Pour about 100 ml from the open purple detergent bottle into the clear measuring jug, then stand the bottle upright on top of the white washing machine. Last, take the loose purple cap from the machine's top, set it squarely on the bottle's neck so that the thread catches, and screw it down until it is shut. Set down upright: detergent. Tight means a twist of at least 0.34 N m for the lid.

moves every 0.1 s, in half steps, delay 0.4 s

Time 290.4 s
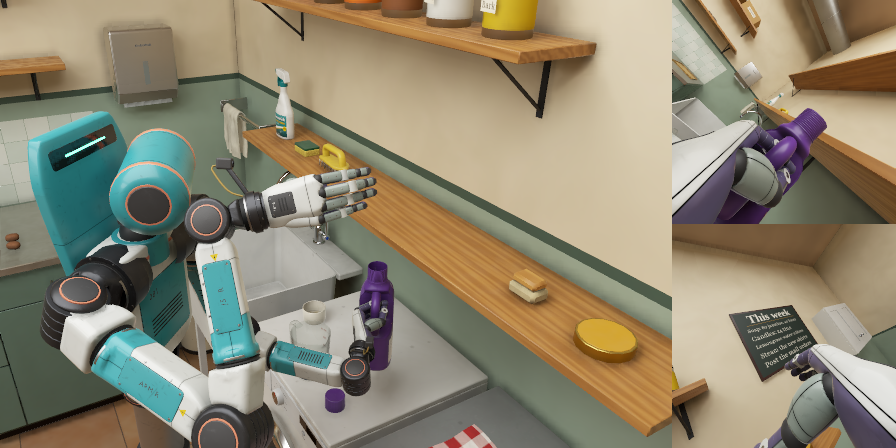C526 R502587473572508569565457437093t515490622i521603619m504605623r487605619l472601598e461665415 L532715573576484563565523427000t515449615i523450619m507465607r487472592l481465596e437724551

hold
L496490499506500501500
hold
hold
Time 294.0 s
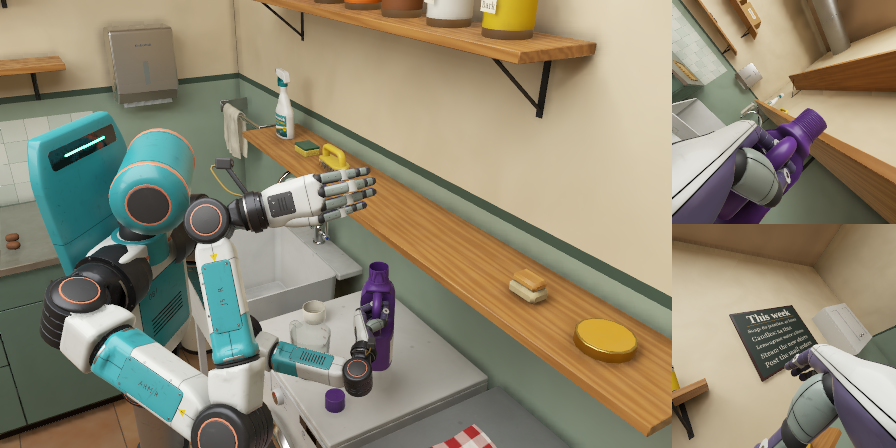C526 R502587473572508569565457437093t515490622i521603619m504605623r487605619l472601598e461665415 L533716573576484563565523427000t515449615i523450619m507465607r487472592l481465596e438724550

L507570507
L505570507504502503500
L505570505504504503500
L505566505504504503500
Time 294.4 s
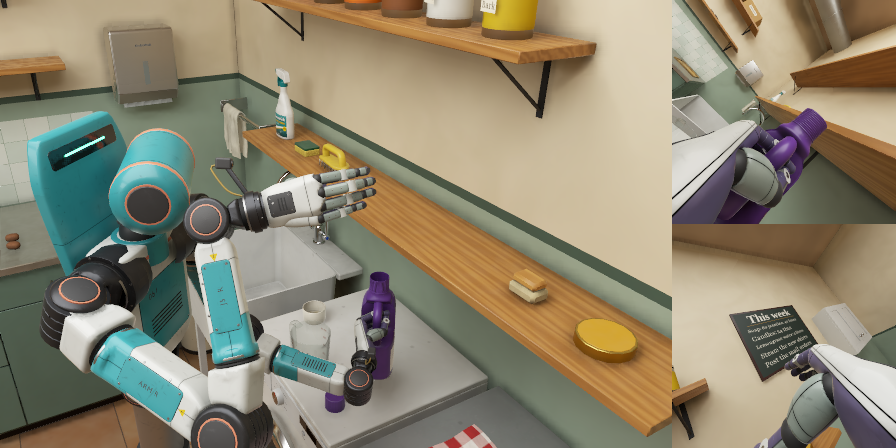C526 R502587473572508569565457437093t515490622i521603619m504605623r487605619l472601598e461665415 L534726574577484562564523426000t515449615i523450619m507465607r487472592l481465596e439723550

L503548505
L502528502504500503500
L498514500502500502500
L498508500499498504500
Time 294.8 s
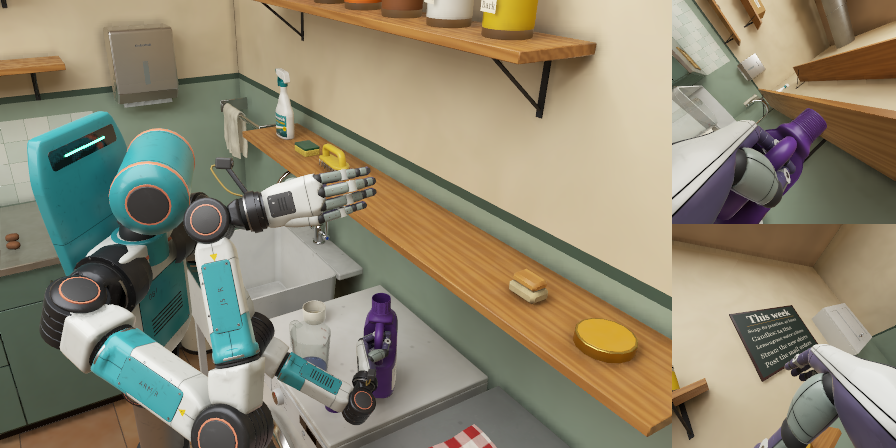C526 R502587473572508569565457437093t515490622i521603619m504605623r487605619l472601598e461665415 L535744576579483560562522425000t515449615i523450619m507465607r487472592l481465596e446721547

L496504501493496505500
L494504501487492504500
L493504503483490505500i498509496
L493504503479492505500l507506493
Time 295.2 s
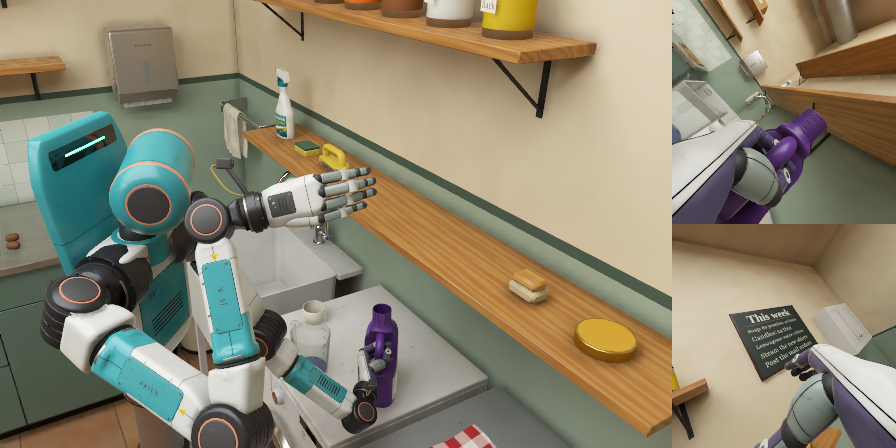C526 R502586473572508569565457437093t515490622i521603619m504605623r487605619l472601598e461665415 L536751576579484559562521424000t515449615i523450619m507465607r487472593l481465596e455717543

L493506503477492504500i498507497m504509487e482508501
L493506503477490504500r498506491
L493508503477490506500i498505497
L494508501475492506500i498504498m504508488
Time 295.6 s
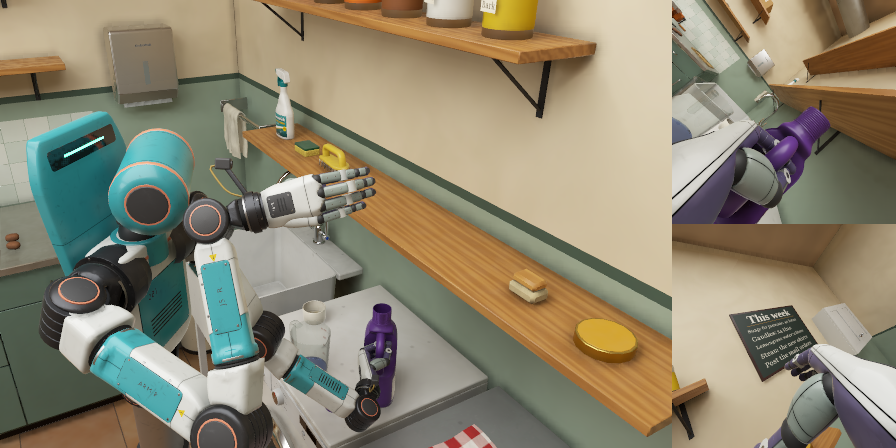C526 R502587473572508569565457437093t515490622i521603619m504605623r487605619l472601598e461665415 L536751577576490564565515426000t516449615i523451618m507465607r487471594l480463597e454717543

L492510499477492506500
L492510499479494505500i498503499l508510490
L492512499483496505500i499502499
Li499501499
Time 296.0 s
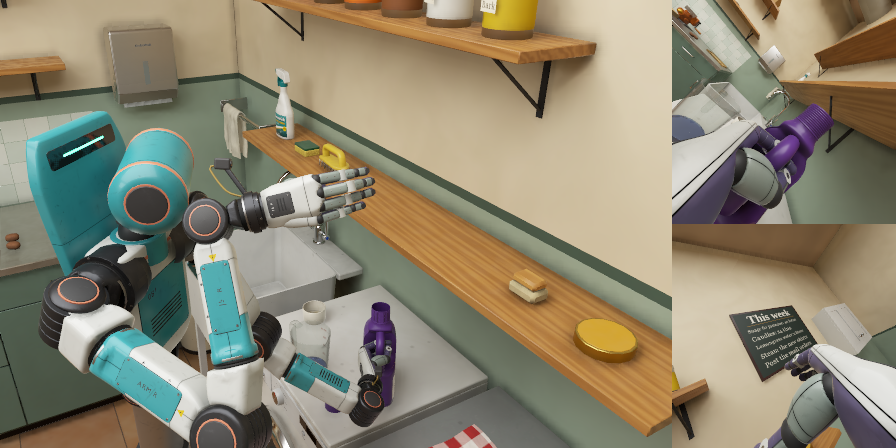C526 R502587473572508569565457437093t515490622i521603619m504605623r487605619l472601598e461665415 L536751578573498569569507428000t516450615i524453618m507465607r487470596l480461599e452718543

Li499500500r498508488
hold
L494514499i500499501m504508489
L494514499l509510489
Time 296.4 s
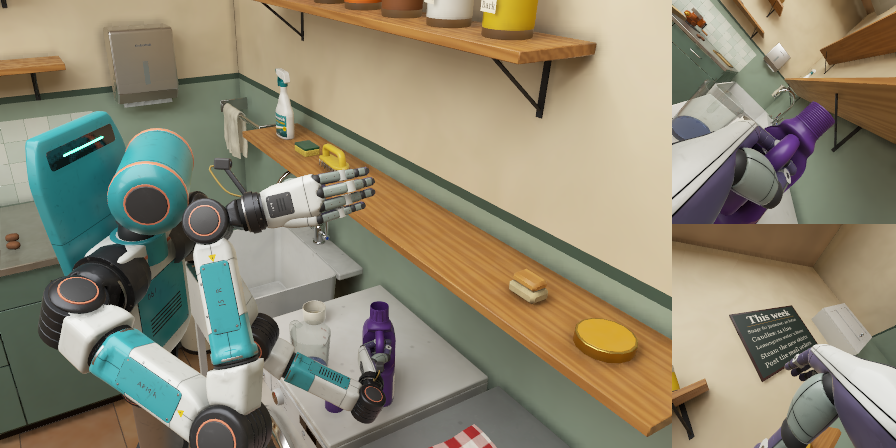C526 R502587473572508569565457437093t515490622i521603619m504605623r487605619l472601598e461665415 L536751579571501570570505429000t516449615i524453617m507465607r487469596l480460599e451718542

Lm504507489
Li500498501
Li501497501l508510490
Li501496501
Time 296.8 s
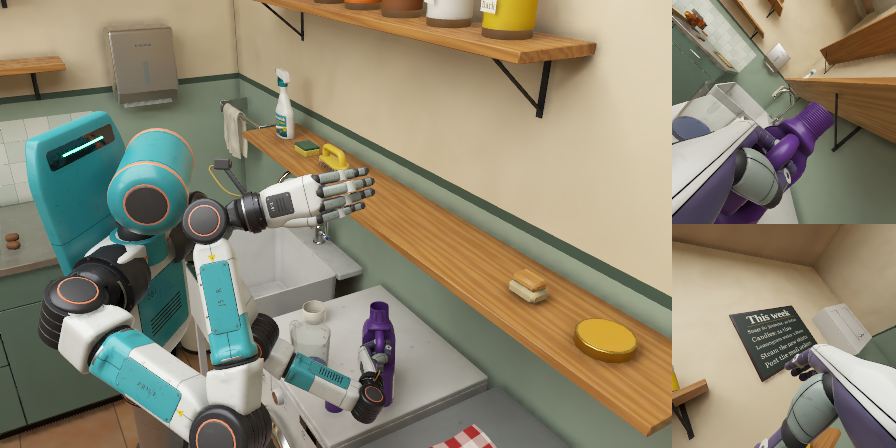C526 R502586473572508569565457437093t515490622i521603619m504605623r487605619l472601598e461665415 L536751578571502570570505429000t516449615i524453618m507465607r488469596l480460599e451718542

Lr497508488
Li501496502l507510491
Li501497501
Li501498501r497508487l508510489
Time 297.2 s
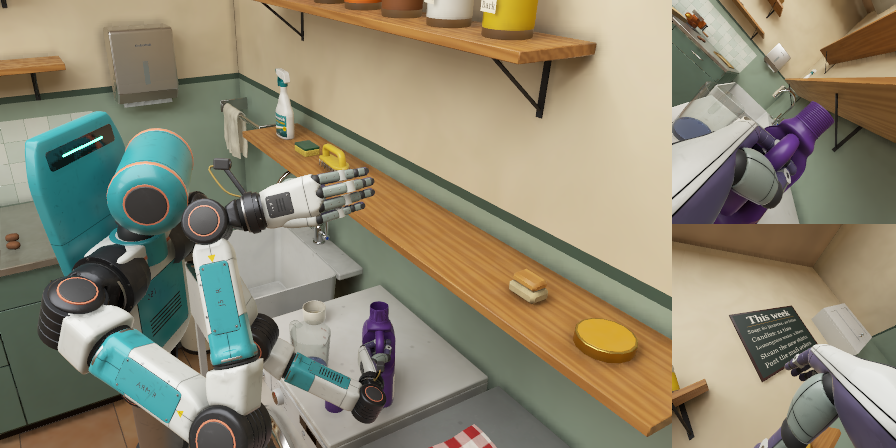C526 R501586472572508569565457437093t515490622i521603619m504605623r487605619l472601598e461665415 L536750578571502570570505429000t516449615i524453618m507465607r488469596l480460599e451718542

hold
Li501499500r497509487
Li501499501l506509491
Li501498501
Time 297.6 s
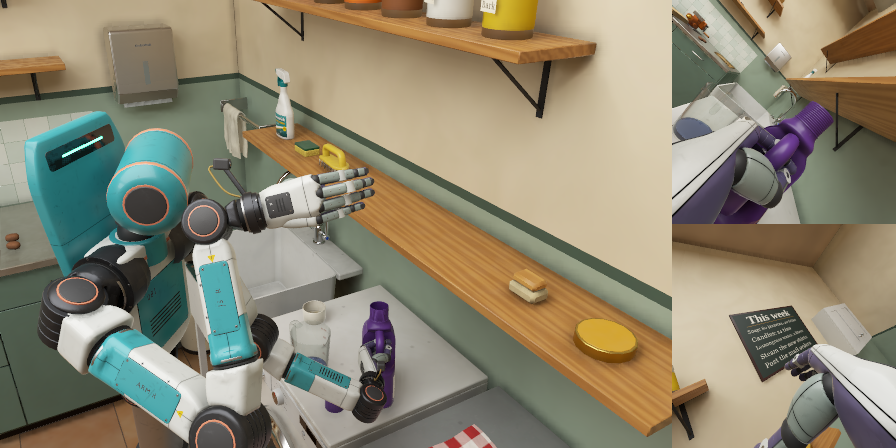C526 R501586472572508569565457437093t515490622i521603619m504605623r487605619l472601598e461665415 L536750578571503571571504429000t516449614i524452617m507465607r487469596l480460599e451718542

Lm504508488
Li501497502l507511490
hold
Li502496502
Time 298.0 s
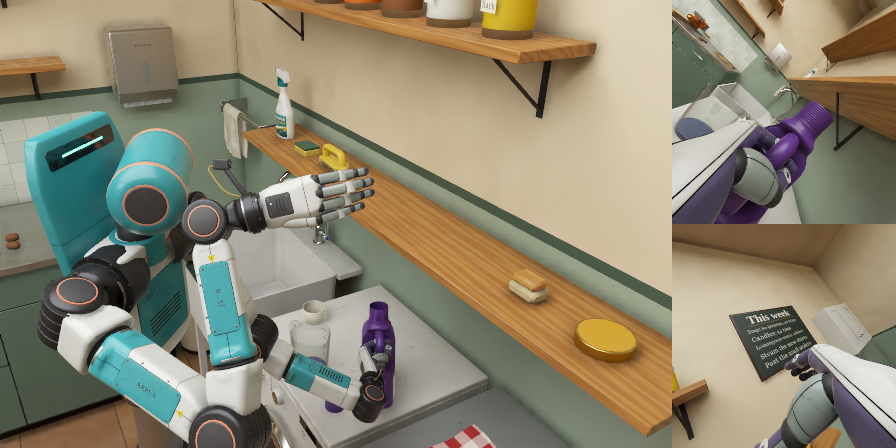C526 R501586472572508569565457437093t515490622i521603619m504605623r487605619l472601598e461665415 L536750577571504571571504429000t516449614i525452617m507465607r487470596l481460599e451718541

Li502496501m504508487
Li502495501
Li503494502l506511490
hold
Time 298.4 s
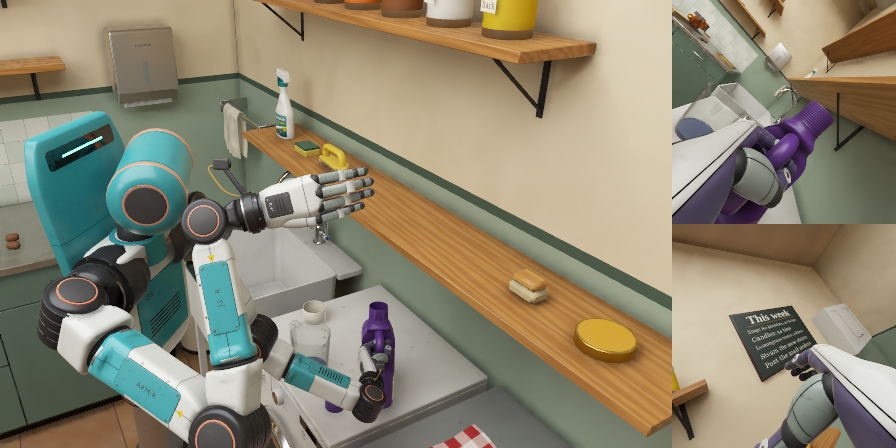C526 R501586472572508569565457437093t515490622i521603619m504605623r487605619l472601598e461665415 L535750577570504571571504429000t516449615i525452618m507465607r487470596l481460599e451718541

Li503494503
Li503493503r497509487
hold
Li503494502r497509486
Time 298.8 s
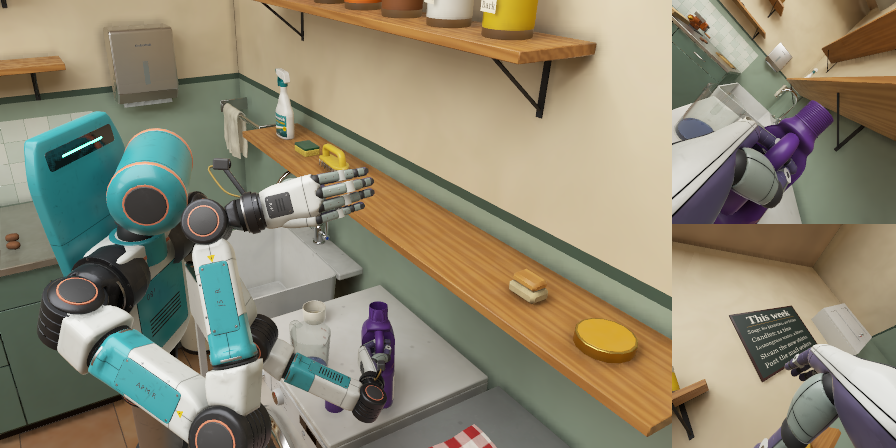C526 R501586472572508569565457437093t515490622i521603619m504605623r487605619l472601598e461665415 L535750577570504571571504430000t517449614i525452617m507465607r487470596l481460599e451718541

hold
Li503493502
Li503493503
hold
